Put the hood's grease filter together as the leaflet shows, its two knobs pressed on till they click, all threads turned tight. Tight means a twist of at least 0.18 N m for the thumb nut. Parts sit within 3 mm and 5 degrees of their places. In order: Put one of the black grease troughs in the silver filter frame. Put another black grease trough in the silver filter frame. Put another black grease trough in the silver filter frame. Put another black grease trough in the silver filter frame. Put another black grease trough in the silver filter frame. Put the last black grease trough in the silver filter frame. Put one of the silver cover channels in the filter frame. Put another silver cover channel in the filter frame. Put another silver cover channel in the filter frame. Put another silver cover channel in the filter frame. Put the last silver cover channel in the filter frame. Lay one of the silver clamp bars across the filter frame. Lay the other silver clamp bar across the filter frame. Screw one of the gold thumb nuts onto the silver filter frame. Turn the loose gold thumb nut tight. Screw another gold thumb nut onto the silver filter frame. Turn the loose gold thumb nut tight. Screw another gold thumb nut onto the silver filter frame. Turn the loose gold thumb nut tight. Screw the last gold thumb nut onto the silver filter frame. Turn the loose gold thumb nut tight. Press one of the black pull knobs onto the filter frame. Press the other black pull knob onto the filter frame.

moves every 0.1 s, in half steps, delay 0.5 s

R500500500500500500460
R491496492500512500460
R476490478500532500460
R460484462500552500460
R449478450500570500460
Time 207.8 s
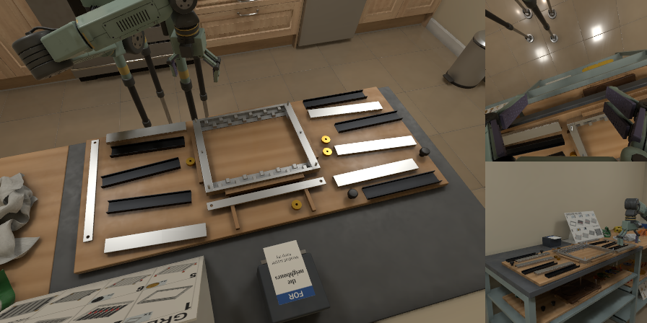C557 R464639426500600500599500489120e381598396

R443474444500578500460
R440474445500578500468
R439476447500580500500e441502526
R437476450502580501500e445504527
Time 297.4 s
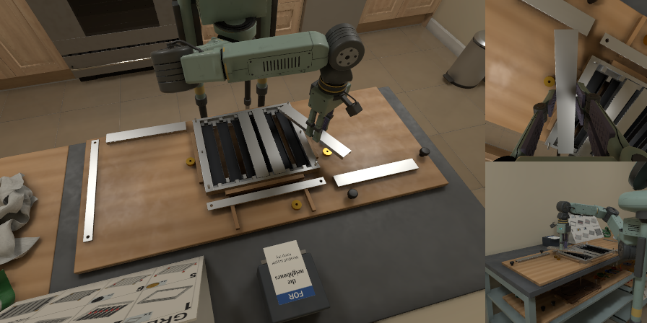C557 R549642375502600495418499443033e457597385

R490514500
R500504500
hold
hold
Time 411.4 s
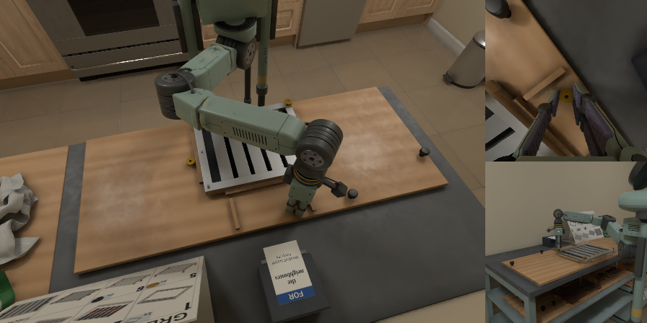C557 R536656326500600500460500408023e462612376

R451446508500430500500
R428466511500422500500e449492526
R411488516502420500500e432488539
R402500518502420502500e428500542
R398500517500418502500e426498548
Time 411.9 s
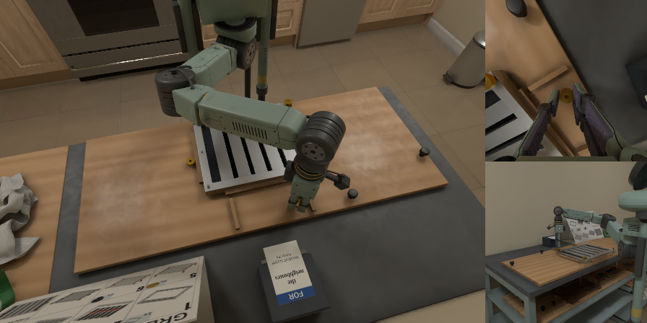C557 R535649326500600500476500403023e463610377

R402500518502420500500e432498551
R400498517502418500500e436500552
R402500518500418500500e441496555
R404500516500420502500e446502554
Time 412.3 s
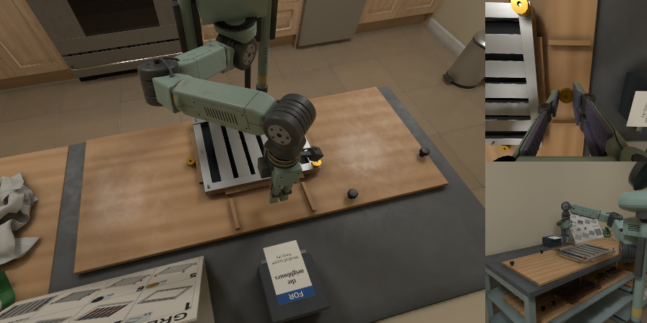C557 R516644330500600499540499408023e448607385

R409502515500426502500e454500552
R423506514502436502500e463496547
R455508509502462500500e480496528
R485506501500486500500
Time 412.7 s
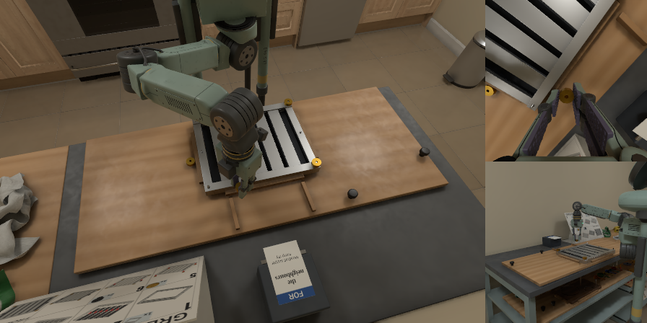C557 R495644333501600500585499447023e434607396

R498504500
hold
R500500500
hold
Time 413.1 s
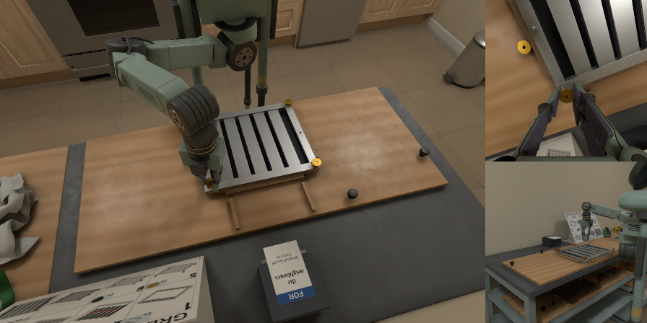C557 R479645336500600500599500489023e426607406

hold
hold
R500502500500492500500
R500506502500480500500
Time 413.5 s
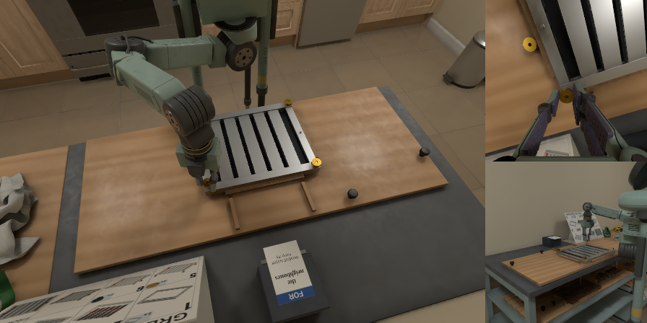C557 R479645336500600500599500490023e426607406

R499510504500470500500
R500510502500466500500
R500506500502464500500
R500506500502462500500
R500508500500468500500
R500510500498482500500
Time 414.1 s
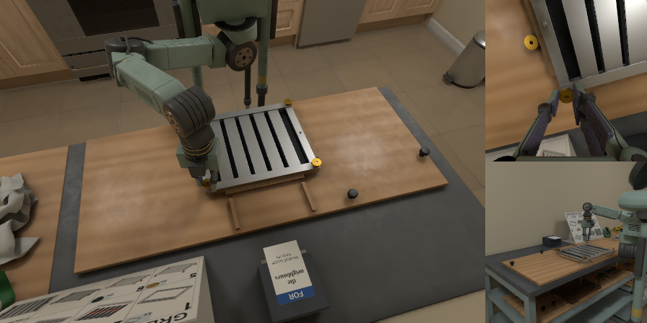C557 R479646336500600500600500497023e425608406

R500506500
R500504500
hold
hold
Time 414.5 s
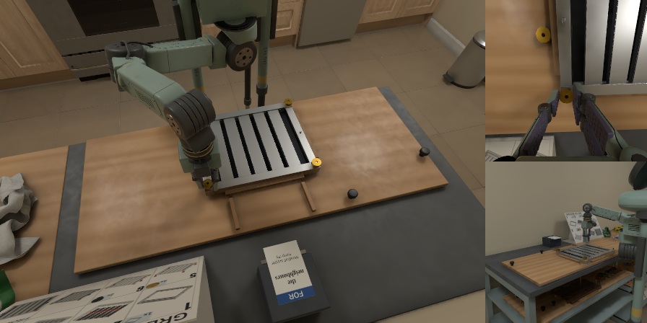C557 R478648337500600501596500526023e425612405

R500502498500544500500
R500502498500588500500
R500502498500606500500
R500502498500608500500
R500502498500608500500
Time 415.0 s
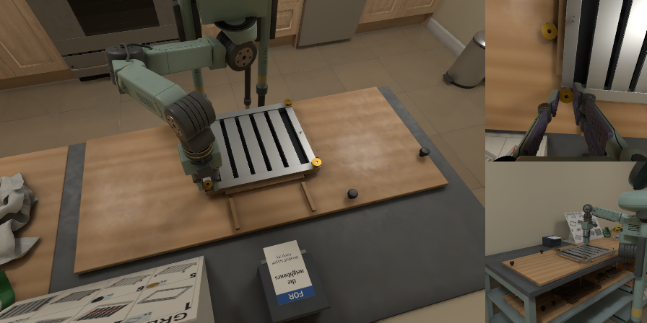C557 R478649337500600500595500531023e424612405

R500502498500610500500e508464512
R498502498500610500500
R498502498500610500500
R498502498500608502500e503490503
